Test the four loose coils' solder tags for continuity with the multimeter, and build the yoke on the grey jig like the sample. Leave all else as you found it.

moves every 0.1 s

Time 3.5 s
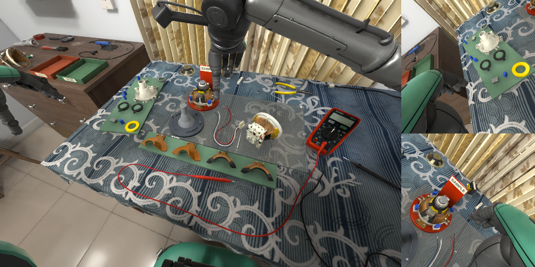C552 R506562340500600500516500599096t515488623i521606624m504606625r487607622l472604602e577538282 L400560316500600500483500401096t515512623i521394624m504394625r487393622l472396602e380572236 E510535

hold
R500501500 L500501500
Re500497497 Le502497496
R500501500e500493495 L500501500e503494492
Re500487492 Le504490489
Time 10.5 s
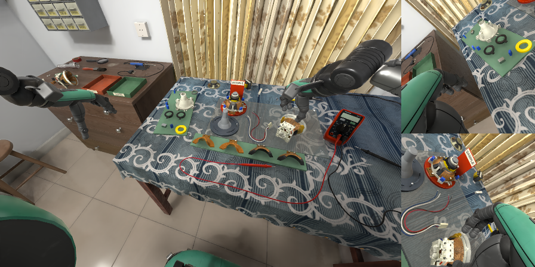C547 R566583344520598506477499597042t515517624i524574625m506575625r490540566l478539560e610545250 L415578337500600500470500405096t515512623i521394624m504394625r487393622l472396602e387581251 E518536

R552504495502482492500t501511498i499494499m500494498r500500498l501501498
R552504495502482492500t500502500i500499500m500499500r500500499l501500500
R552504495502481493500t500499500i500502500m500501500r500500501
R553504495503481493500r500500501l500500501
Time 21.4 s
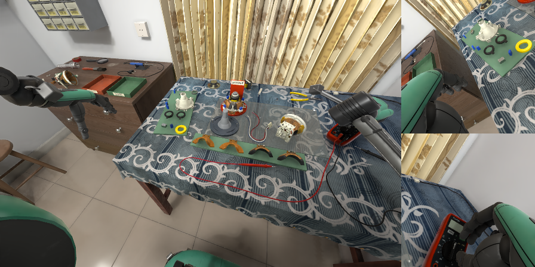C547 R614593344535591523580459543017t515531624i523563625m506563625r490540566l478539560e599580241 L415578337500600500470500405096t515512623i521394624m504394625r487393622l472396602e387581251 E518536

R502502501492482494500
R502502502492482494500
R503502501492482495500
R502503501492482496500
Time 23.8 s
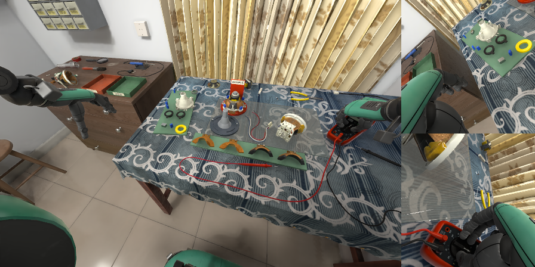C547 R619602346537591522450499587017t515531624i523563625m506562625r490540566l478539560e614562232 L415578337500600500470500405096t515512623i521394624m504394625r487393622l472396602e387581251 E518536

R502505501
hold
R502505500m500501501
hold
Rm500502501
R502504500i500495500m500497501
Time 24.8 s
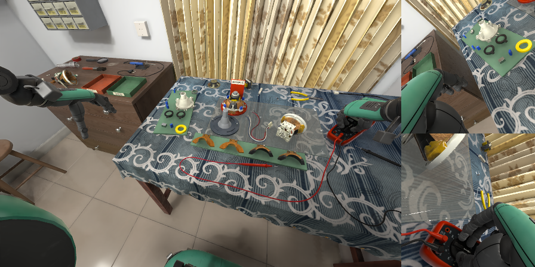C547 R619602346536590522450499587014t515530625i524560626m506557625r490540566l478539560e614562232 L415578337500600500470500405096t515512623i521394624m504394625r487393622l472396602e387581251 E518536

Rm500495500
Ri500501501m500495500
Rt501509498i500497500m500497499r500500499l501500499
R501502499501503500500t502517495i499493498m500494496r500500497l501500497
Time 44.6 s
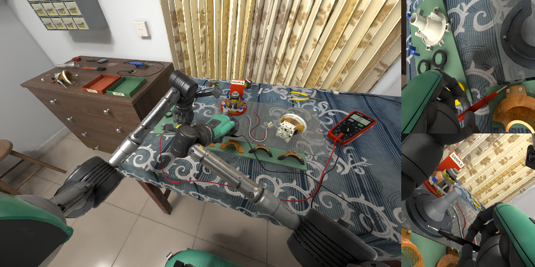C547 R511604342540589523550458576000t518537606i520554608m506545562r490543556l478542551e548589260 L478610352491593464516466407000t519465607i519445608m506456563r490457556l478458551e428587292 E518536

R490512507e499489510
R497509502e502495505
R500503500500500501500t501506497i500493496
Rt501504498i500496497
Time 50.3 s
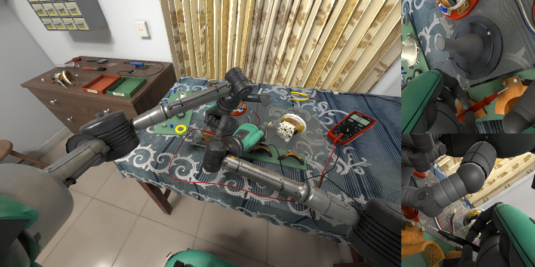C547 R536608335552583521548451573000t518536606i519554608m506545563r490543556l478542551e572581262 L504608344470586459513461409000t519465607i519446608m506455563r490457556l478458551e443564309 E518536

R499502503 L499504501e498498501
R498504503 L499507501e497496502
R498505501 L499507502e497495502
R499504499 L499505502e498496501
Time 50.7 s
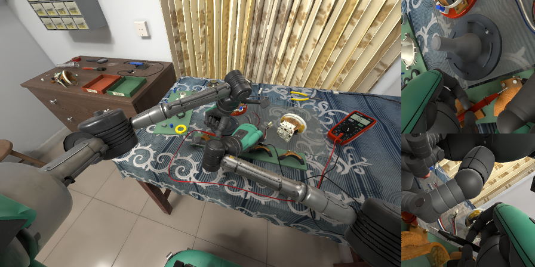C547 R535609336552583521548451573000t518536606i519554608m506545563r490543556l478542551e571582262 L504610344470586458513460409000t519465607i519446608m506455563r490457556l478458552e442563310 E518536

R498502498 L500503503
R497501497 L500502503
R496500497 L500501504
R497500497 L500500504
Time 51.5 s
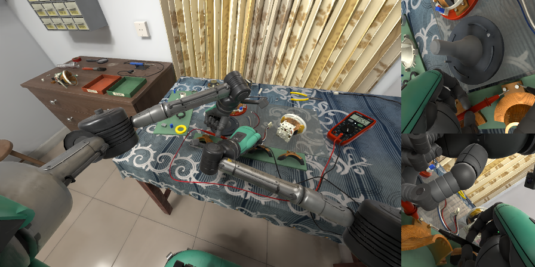C547 R534610335552583521548451573000t518536606i519554608m506545563r490543556l478542551e570582262 L504611346471586459513461409000t518465607i519446608m506455563r490457556l478458552e443562310 E518536

hold
hold
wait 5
R502496501 L499497497
R504493503 L499493494
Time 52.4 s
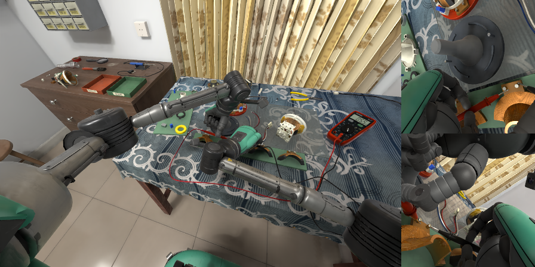C547 R535609335552583521548451573000t518536606i519554608m506545563r490543556l478542551e571582262 L504610345471586459513461409000t519464607i519446608m506455563r490457556l478458552e443562310 E518536

R505486502 L500486495e497492503
R505482500 L504482496t501495497i500504498e500484506
R514483495 L514484494e508479507
R524490491 L525490490e518479506
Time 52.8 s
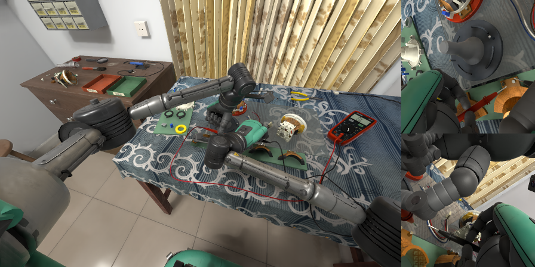C547 R539603334552583521548451573000t518536606i519554608m506545563r490543556l478542551e574580262 L507605343471586459513461409000t519464607i519446608m506455563r490457556l478458552e443557312 E518536

R534496486 L534495486e526479504
R538499485 L538497484e531481502
R539500485 L539499484e533485499
R536501486 L536500485e532487497
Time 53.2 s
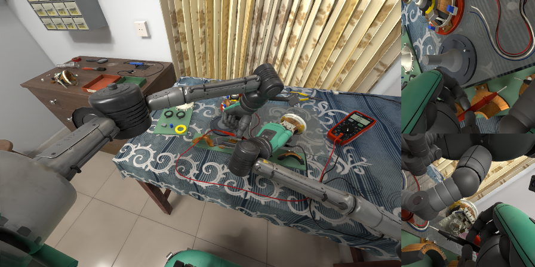C547 R553603329552583521548451573000t518536606i519554608m506545563r490543556l478542551e587580255 L521604337470586458513460409000t519464607i519445608m506455563r490457556l478458552e455550313 E518536

R527503489 L526504489e524492497
R516506493 L516506493500500499500
R506506497 L506506497
hold
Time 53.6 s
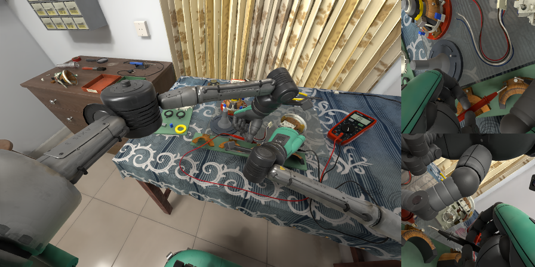C547 R559605326552583521548451573000t518536606i519554608m506545563r490543556l478542551e593579249 L527606335471586458513460409000t519464607i519445608m506455563r490457556l478458552e462548312 E518536

L500500500
hold
hold
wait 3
R500503500 L500502499
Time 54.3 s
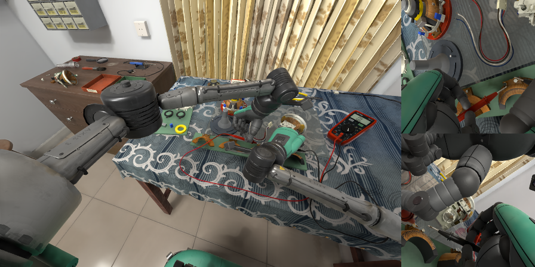C547 R559605326552583521548451573000t518536606i519554608m506545563r490543556l478542551e593579249 L527606335471586458513460409000t519464607i519445608m506455563r490457556l478458552e462548312 E518536

R500506500 L501504499
R499507499 L501505500
R498504499 L500504502
R497502497 L499503504
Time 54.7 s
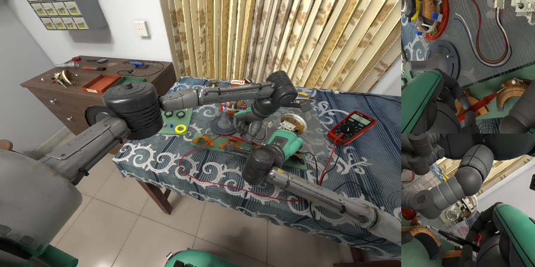C547 R559607326552583521548451573000t518536606i519554608m506545563r490543556l478542551e593580249 L528608335471586458513460409000t519464607i519445608m506455563r490457556l478458552e462549311 E518536

R496500496 L500501505
hold
L500499501
hold
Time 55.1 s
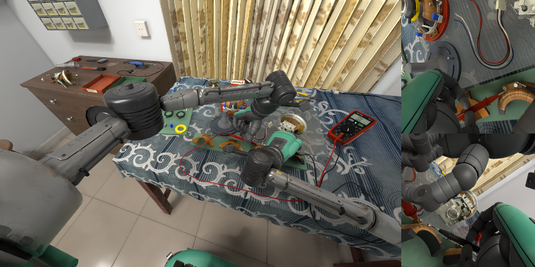C547 R558607325552583521548451573000t518536606i519554608m506545563r490543556l478542551e592580249 L528608336471586458513460409000t519464607i519445608m506455563r490457556l478458552e463549311 E518536

hold
hold
hold
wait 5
R502498501 L500497497
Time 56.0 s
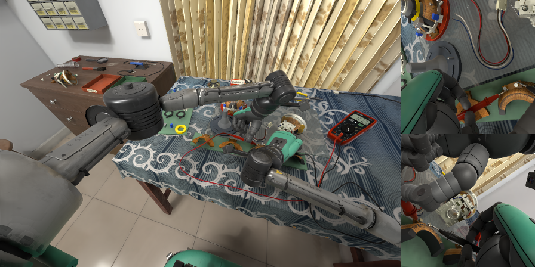C547 R558607325552583521548451573000t518536606i519554608m506545563r490543556l478542551e592580249 L528608336471586458513460409000t519464607i519445608m506455563r490457556l478458552e462549311 E518536

R504495502 L500494495
R506489501 L505492493
R509486499 L511492493500500499500
R518489494 L520493491500500498500
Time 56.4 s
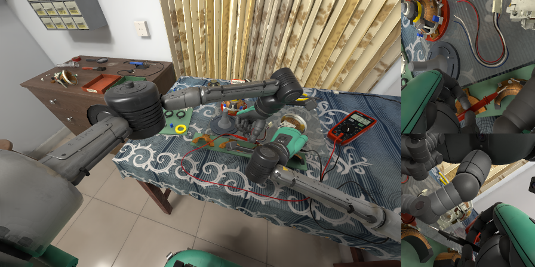C547 R561603325552583521548451573000t518536606i519554608m506545563r490543556l478542551e594579249 L530605334472586458512460409000t519464607i519445608m506455563r490457556l478458552e464548311 E518536

R528495490e522490482 L525495490500500498500
R534499488e526488476 L530497488499499497500
R536500487e525488474 L532499487499499497500
R535500487e523489473 L531501487500500497500t499496498i501505497e526495490
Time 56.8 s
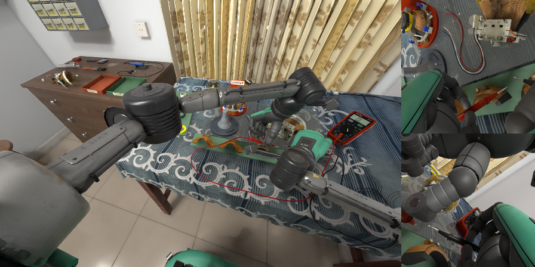C547 R572603322552583521548451573000t518536606i519554608m506545563r490543556l478542551e603575240 L541605330475587457512459410000t519464607i519445608m506455563r490457556l478458552e473548308 E518536

R532501488e520489475 L528502489500500497500e523491490
R523503492 L521503492e517493492
R513507495 L514505495500499498500
R505506498 L506505497
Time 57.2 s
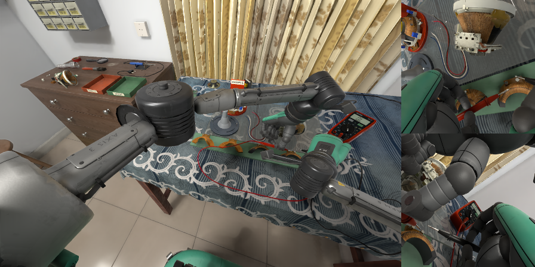C547 R582605318552583521548451573000t518536606i519554608m506545563r490543556l478542551e609572232 L550606327478588457511459410000t519465607i519445608m506455563r490457556l478458552e480546305 E518536

L502502500500500499500
hold
hold
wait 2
L499502501
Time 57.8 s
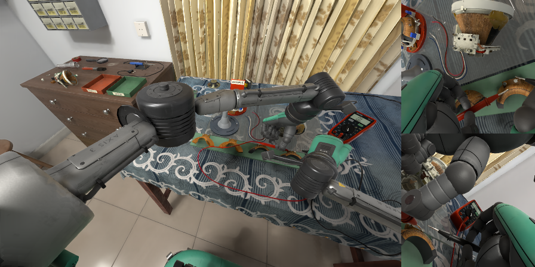C547 R583605318552583521548451573000t518536606i519554608m506545563r490543556l478542551e609572232 L551607327478588457510459410000t519465607i519445608m506455563r490457556l478458552e481546304 E518536

L499505502
R499502500 L500506503
R498505500 L500505502
R497506499 L500504502
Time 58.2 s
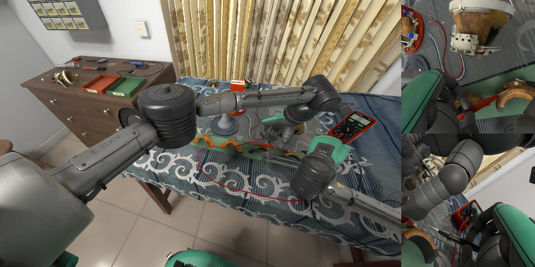C547 R582606318552583521548451573000t518536606i519554608m506545563r490543556l478542551e609572232 L551609327478588457510459410000t519465607i519445608m506455563r490457556l478458552e481547304 E518536

R497504498 L500504503
R497502497 L500502504
R497500496 L500501504
hold
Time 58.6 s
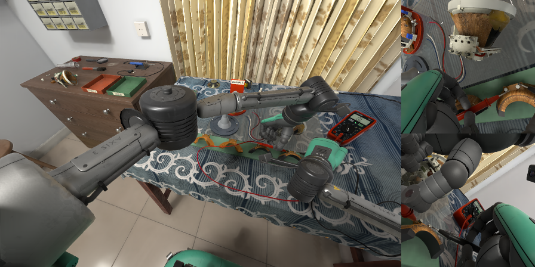C547 R581607317552583521548451573000t518536606i519554608m506545563r490543556l478542551e609573232 L550610329478588457510459410000t518465607i519445608m506455563r490457556l478458552e482548303 E518536

R499499499 L500499501
hold
hold
hold
hold
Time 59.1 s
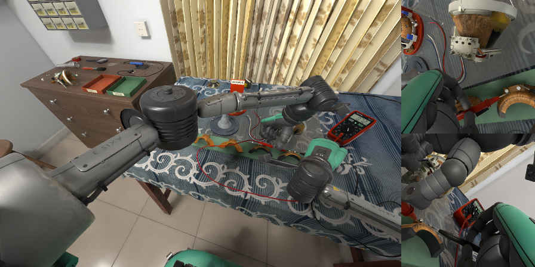C547 R581607317552583521548451573000t518536606i519554608m506545563r490543556l478542551e609573232 L551610329478588457510459410000t518465607i519445608m506455563r490457556l478458552e482548303 E518536

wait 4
Rt499504498
hold
hold
R502497501 L499497497
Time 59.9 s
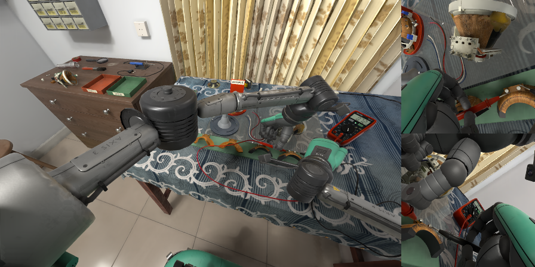C547 R581607317552583521548451573000t517536606i519554608m506545563r490543556l478542551e609573232 L551610329478588457510459410000t518465607i519445608m506455563r490457556l478458552e482548303 E518536

R505493502 L498493495
R507487500 L497486496
R509484496 L496481498501500500500
R518485488 L491485497504501497500
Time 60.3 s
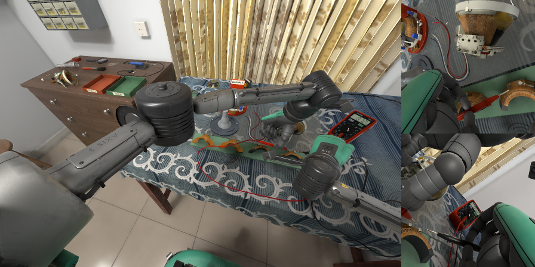C547 R583603317552583521548451573000t517536606i519554608m506545563r490543556l478542551e610571231 L550605328478588458510459409000t518465607i519445608m506455563r490457556l478458552e480546305 E518536

R529489481500500501500 L485495493508503493500
R537494477500500502500e522472462 L482505488511504489500t501495498
R540496477500501505500 L483511485513504487500
R540500480499501510500t501505498 L484514483513504486500e459507510
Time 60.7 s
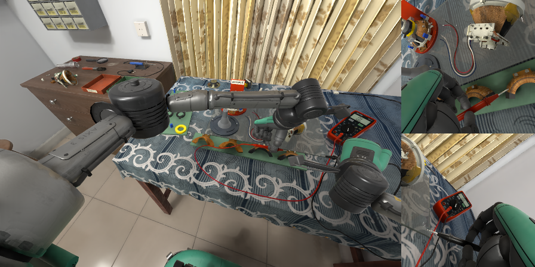C547 R597600309550584521549453573000t517536606i519554608m506545563r490543556l478542551e618561217 L544606325489595472502472404000t519465607i519445608m506455563r490457556l478458552e464548311 E518536

R538504483498501516500 L485515482513505486500e462506507
R534506487499501519500 L485515482512505486500
R530507490499501520500t501506497i501494497 L484517483511505486500
R529507492499501520500t501507496i502493496 L485517485510504487500
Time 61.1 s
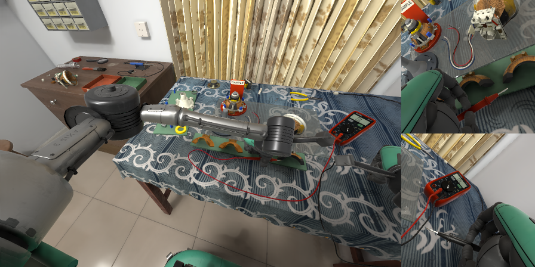C547 R610603304528594519560467573000t517536606i519554608m506545563r490543556l478542551e622548203 L538613318506599489492489401000t519465607i519446608m506455563r490457556l478458552e449551313 E518536

R529507492499501520500t501508496i502492496 L487519487509504489500
R529508491499501520500t501509496i501492495 L493517491505502493500
R529508492499500520500t501510495i500491495 L498514496502501497500
R530510494499500520500 L501510500
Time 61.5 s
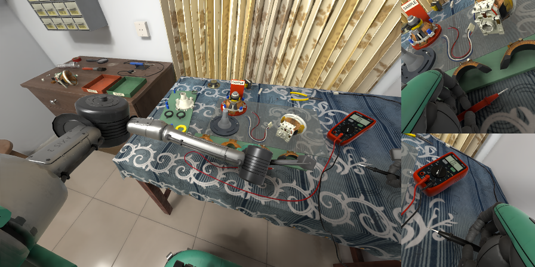C547 R620606301502599517567486573000t517536606i519554608m506545563r490543556l478542551e622539194 L536619315517598496488499401000t519465607i519446608m506455563r490457556l478458552e443556312 E518536

R531510499500501519500 L500509500
R531511512500501514500i502491494m500500499 L499506500
R529511526500501508500t501508496i502492495
R527512537500500503500t501509495 Lt500495497i501505497
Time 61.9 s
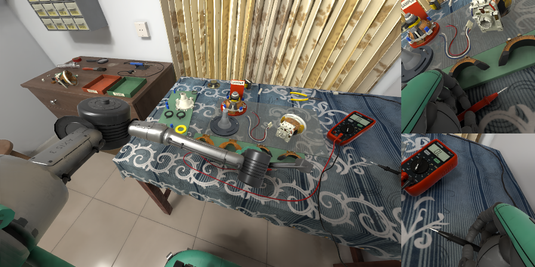C547 R631611305482597516569501572000t517536606i519554608m506545562r490543556l478542551e622541197 L536622315517598497487499401000t519465607i519446608m506455563r490457556l478458552e443557312 E518536

R526513540i501491494 Lt500494496i501506496l500500499
R522514535 L500501500t500492496i501507496m500500499
R516515527 Li501508496
R508514515 Lt500490495i502508495
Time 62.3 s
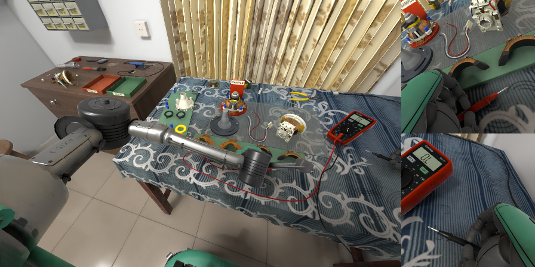C547 R640616319481597516569501573000t517536606i519554608m506545562r490543556l478542551e621552210 L536622315517598497487499401000t519465606i519446608m506455563r490457556l478458551e443557312 E518536

R503512506 Li502509495
R500511501t501508496i501492495
R500509500t501505498i501495497 Lt500491496
R499506500t501504498i501496497
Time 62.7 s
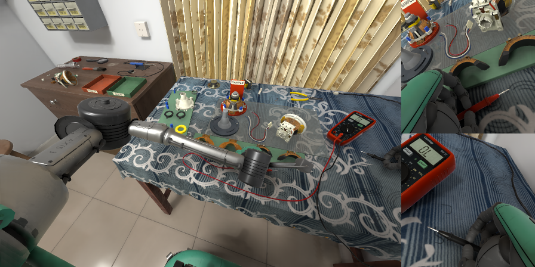C547 R641621320482597516569501572000t517536606i519554608m506545562r490543556l478542551e621555212 L536622315517598497488499401000t519464606i520446608m506455563r490457556l478458551e443557312 E518536

Rm500500501
Rt501505498i501495498
Rt501506497i501494497
Rt501507497i501493497
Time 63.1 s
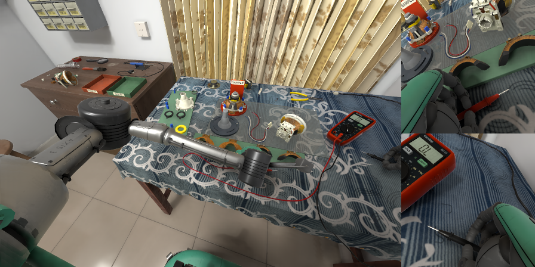C547 R641621321482597517569500572000t518536606i519554608m506545563r490543556l478542551e621555212 L536622315517598497488499401000t519464606i520446608m506455563r490457556l478458551e443557312 E518536

Rt501504498i501496498 Lt500495498i500505497
Rt500500501i501500500 Lt501500500i500501500
Rt500499500i500501500 Lt500501500i500499500
Rt500498500i500502500 Lt500502500i500498500
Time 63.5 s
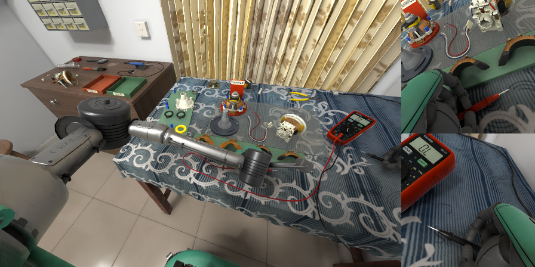C547 R641621321482597517569500572000t518535606i519555608m506545563r490543556l478542551e621555212 L536622315517598497488499401000t519465607i520445608m506455563r490457556l478458551e443557312 E518536

Rt500497500i499502499 Lt500503500i500497500
Rt500496501i499503500 Lt500503500i500497500
Rt500495501i499507500m500499504r500499502l501498502 Lt499505500i499494500m500501504r500502503l500501503
Rt500495501i499507500m500500506r500498506l501497503 Lt499502500m500502507r500503504
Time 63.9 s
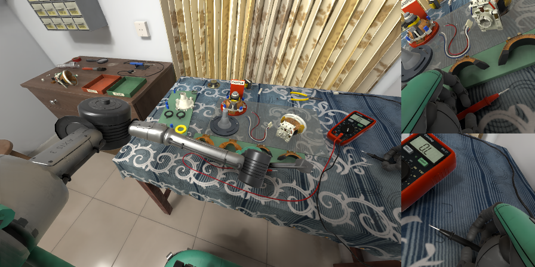C547 R641621320482597517569501572005t518532606i518559607m506545564r490543557l478541551e621555212 L536622315517599496487498401006t519469606i520441608m506455563r490458557l478459551e443557312 E518536

Rt500495501m500500506r500499505l500498505 Lt499500500i498496500m500502507r500502506l501502506
Ri500501501m500500506 Lt499499500m500500506l501500503
Ri500499501m500499505r500500502l500500502 Lm500500505l500500503
Rr500500502l501500502 Lr500500502l500500502
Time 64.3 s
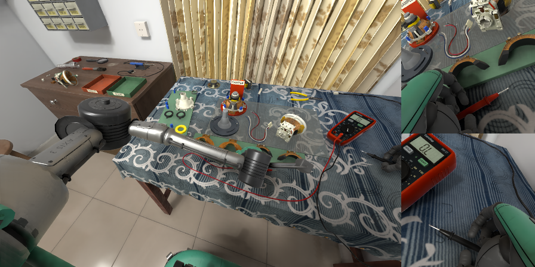C547 R641621320482597517569501572011t518528606i518564608m506544572r490541562l478539556e621555212 L536622315517599496487499401007t518469606i518437608m506457572r490460562l478460556e443557312 E518536

R500498500t500502500m500499502r500499504l501500503 L500497500r500500502e501495501
R500493500t500504499i501496498m500499500r500499502 L500493500r500500502
R500487500t500508497i501493496m500500497r500500498l500501499 L500487500r500500502l500500501
R500482500t501509496i502491495m500500497 L499483500
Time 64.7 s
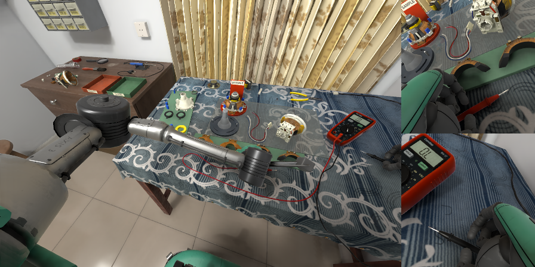C547 R641619321482597517569501572004t518532605i519560606m506543573r490541564l479539558e621554212 L536620315517599496487499401007t518469606i518437608m506457574r490460565l478460558e443555312 E518536

R500476500t500499501i499503502m500500502r500500502l500500501 L499477500
R500469500m500500502r500500502l500500502 L500469500l501501501
R500468500m500500502r500500502 L500468500e500484504
R500473499r500499501l500500501e503488498 L500473500
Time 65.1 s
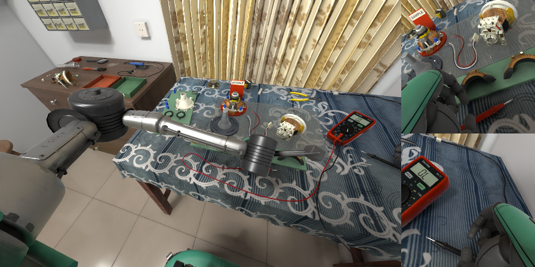C547 R641608320482597517569500572006t518532606i518562608m506543573r490541565l479539559e622551210 L536609315517598497487499401007t518469606i518437608m506457574r490460566l479461560e442551313 E518536

R500484500m500500501e502491500 L500484500
R500492500e501495500
R500498500e500500501 L500498500
Re500501500
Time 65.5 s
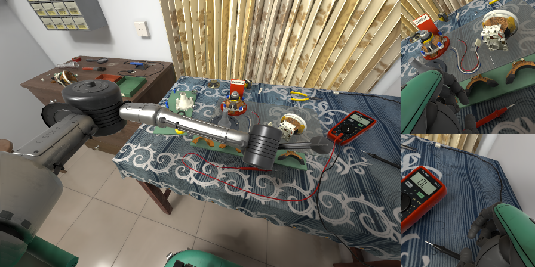C547 R641604320482597516569501572007t518531606i518562608m507543574r490540566l479539560e622548210 L535605315517599496487499401007t518469606i518437608m506457574r490460566l479461560e442548314 E518536

hold
hold
hold
hold
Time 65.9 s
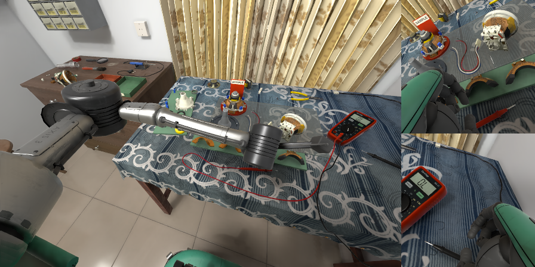C547 R641604320482597516569501573007t518531606i518563608m507543574r490540566l479539560e622549210 L535604315517599496487499401007t518469606i518437608m506457574r490460566l479461560e442548314 E518536

hold
Rt500498503i500501502m500500502
Rt500490512i499514513m499502516
Rt500475518i500529518m498521540
Rt499465513i505534512m499552546
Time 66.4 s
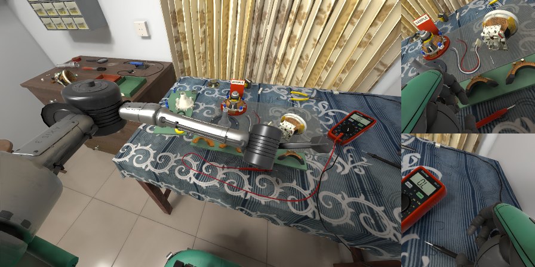C547 R641604320482597516569501573028t518519619i517579623m505546595r490540566l479539560e622549210 L535604315517599497487499401007t518469606i518437608m506457574r490460566l479461560e442548314 E518536

Rt498470505i506524503m501554532
Rt498482499i505511499m502537509
Ri503506498m501519499
Rt499497499m500509499
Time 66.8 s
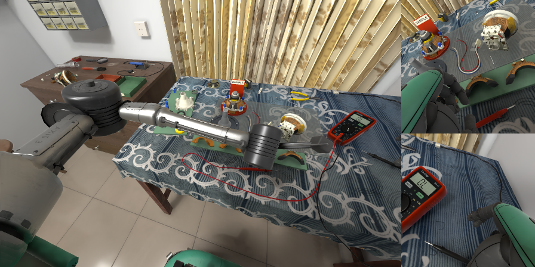C547 R641604320482597516569501573096t516489624i523603625m506602625r490540566l479539560e622549210 L535604315517599496487499401007t518469606i518437608m506457574r490460566l479461560e442548314 E518536

Rt499502501i501498501m500498500 Lt500502500i500499500
R497497502501505500500t500508501i500492501m500489500 L496499503500505500500t499507500i499493500
R493493504502511500500t500512501i500486501m500488500 L491498508501511501500t499511501i499489500
R489488507503516499500t500512501i500489500m500488500 L487497513501516501500i499491500
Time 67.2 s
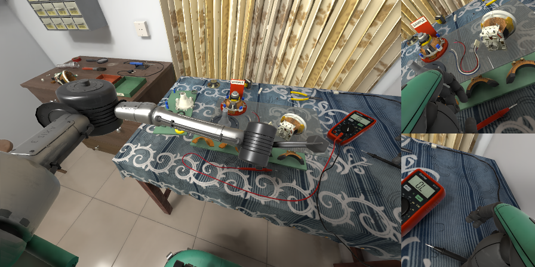C547 R640603321483597519574500568085t515495624i524595626m506595625r490540566l479539560e622549210 L534604316516599496481499402017t517475607i517430608m506457574r490460566l479461560e438547314 E518536

R487486508503518498500i500490499m500488500 L485496514501519501500t499505500
R487487509503519498500i500489500m500488500 L484497515500520500500
R486488510503520498500t500503498i500488500m500488500 L484498514500520500500
R486488510503520498500t500507499i500489500m500495500 L484499515501520500500e470490493
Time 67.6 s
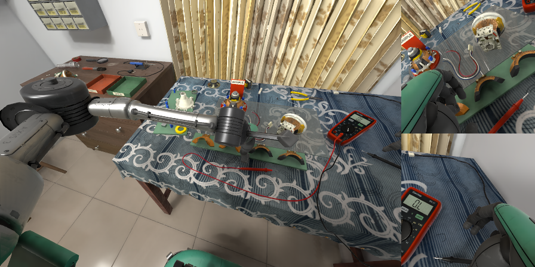C547 R635597325491596526588496546061t515504625i524581625m506580625r490540566l479539560e622551214 L528603322514599492456499410024t516480607i517426608m506457574r490460566l479461560e426545312 E518536

R485488511503520498500t500509500i500495500m500495500 L485499515501520501500
R486489511503519497500t500511500i500497500m500496500 L484499515501520501500
R485490511502519497500t500501500m500498500 L484500515501520500500
R485491511502519497500t500509499i499493499m500494499r500501499l500500499 L484501515501520500500
